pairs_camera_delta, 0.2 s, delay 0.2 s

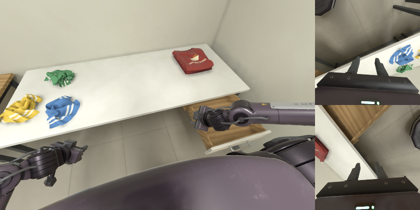R 204 70 648, -14 7 99, -29 95 -10, 44. L -371 197 559, -13 10 99, -95 -30 -9, 45. Base. Head -15 55. Camera 1531, 0 -57 -82

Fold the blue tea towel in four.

R: position x=-1 y=+0 z=-1 | L: position x=-1 y=+1 z=+0 rotation rx=+0.0 ry=+0.0 rz=+0.0 | base forward=+8 left=+94 turn_left=+0.0 | head pan=+0.0 tilt=-0.1
